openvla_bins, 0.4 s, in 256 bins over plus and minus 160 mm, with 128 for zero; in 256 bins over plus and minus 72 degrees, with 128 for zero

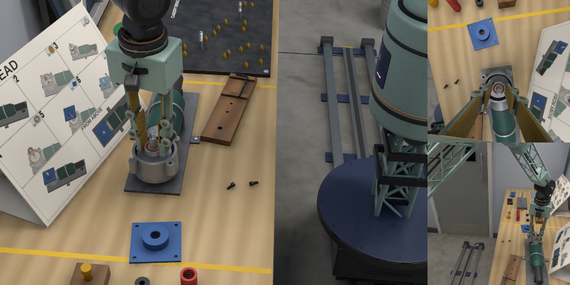R -127 -3 1207, 0 74 67, -93 -25 27, 39. Camera 889, 0 -75 -66

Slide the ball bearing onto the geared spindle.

128 131 130 128 128 128 42
